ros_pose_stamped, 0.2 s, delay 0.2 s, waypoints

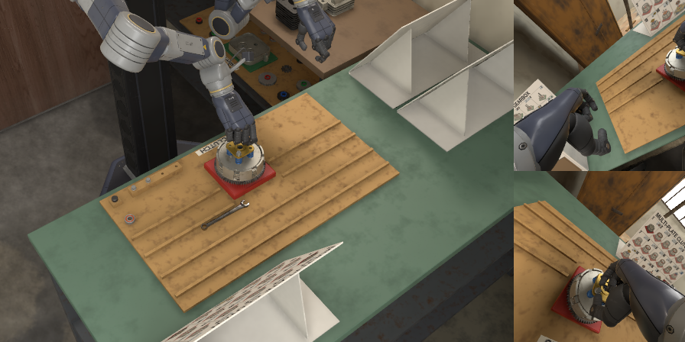R 425 -15 108, 3 -1 -100, 100 0 3, 9, tips 18 30 106, 18 64 108, 6 44 74, -10 41 65, -21 40 58. L 362 259 202, 0 0 -100, -100 -1 0, 24, tips 16 -20 106, 16 -74 108, 6 -44 74, -10 -40 66, -22 -39 59. Base. Camera 1306 -699 1303, -49 42 -76, 61 79 3
right_pose: {position: {x: 0.4251, y: -0.0152, z: 0.1080}, orientation: {x: 0.706, y: 0.708, z: 0.007, w: 0.012}}
right_gripper: {position: 0.0086}
right_thumb: {thumb_x: 0.0177, thumb_y: 0.0302, thumb_z: 0.1059}
right_index: {index_x: 0.0175, index_y: 0.0639, index_z: 0.1082}
right_middle: {middle_x: 0.0061, middle_y: 0.0437, middle_z: 0.0739}
right_ring: {ring_x: -0.0097, ring_y: 0.0411, ring_z: 0.0651}
right_little: {little_x: -0.0213, little_y: 0.0395, little_z: 0.0584}
left_pose: {position: {x: 0.3624, y: 0.2594, z: 0.2024}, orientation: {x: -0.709, y: 0.705, z: -0.003, w: 0.000}}
left_gripper: {position: 0.0240}
left_thumb: {thumb_x: 0.0161, thumb_y: -0.0202, thumb_z: 0.1064}
left_index: {index_x: 0.0163, index_y: -0.0744, index_z: 0.1079}
left_middle: {middle_x: 0.0062, middle_y: -0.0439, middle_z: 0.0739}
left_ring: {ring_x: -0.0097, ring_y: -0.0405, ring_z: 0.0661}
left_little: {little_x: -0.0215, little_y: -0.0390, little_z: 0.0595}
base: {forward: 0.0000, left: 0.0000, turn_left: 0.000}

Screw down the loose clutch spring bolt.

right_pose: {position: {x: 0.4271, y: -0.0150, z: 0.1082}, orientation: {x: 0.424, y: 0.906, z: 0.015, w: 0.008}}
right_gripper: {position: 0.0089}
right_thumb: {thumb_x: 0.0177, thumb_y: 0.0292, thumb_z: 0.1053}
right_index: {index_x: 0.0182, index_y: 0.0638, index_z: 0.1083}
right_middle: {middle_x: 0.0060, middle_y: 0.0439, middle_z: 0.0742}
right_ring: {ring_x: -0.0097, ring_y: 0.0401, ring_z: 0.0654}
right_little: {little_x: -0.0213, little_y: 0.0395, little_z: 0.0596}
left_pose: {position: {x: 0.3626, y: 0.2593, z: 0.2021}, orientation: {x: -0.709, y: 0.705, z: -0.002, w: 0.001}}
left_gripper: {position: 0.0251}
left_thumb: {thumb_x: 0.0158, thumb_y: -0.0192, thumb_z: 0.1072}
left_index: {index_x: 0.0159, index_y: -0.0745, index_z: 0.1082}
left_middle: {middle_x: 0.0062, middle_y: -0.0439, middle_z: 0.0740}
left_ring: {ring_x: -0.0098, ring_y: -0.0405, ring_z: 0.0662}
left_little: {little_x: -0.0213, little_y: -0.0390, little_z: 0.0595}
base: {forward: 0.0000, left: -0.0001, turn_left: 0.000}
